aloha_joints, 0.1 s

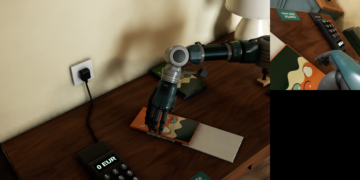R joints 80 45 -74 64 109 -71 -59, 653 -212 939, 5 -1 -100, 31 95 0, 96, tips 15 -10 124, 21 104 125, 4 103 125, -12 108 120, -29 107 100. Torso joints 651. Camera 579 653 1758, 15 -77 -62, -99 -15 -6
[1.395, 0.779, -1.288, 1.119, 1.898, -1.247, -1.028, 1.00, 0.015, -0.010, 0.124, 0.021, 0.104, 0.125, 0.004, 0.103, 0.125, -0.012, 0.108, 0.120, -0.029, 0.107, 0.100, 0.651]

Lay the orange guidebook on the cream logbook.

[1.393, 0.773, -1.285, 1.099, 1.910, -1.264, -1.034, 0.99, 0.012, -0.024, 0.117, 0.021, 0.117, 0.118, 0.004, 0.117, 0.119, -0.012, 0.117, 0.115, -0.028, 0.112, 0.096, 0.651]
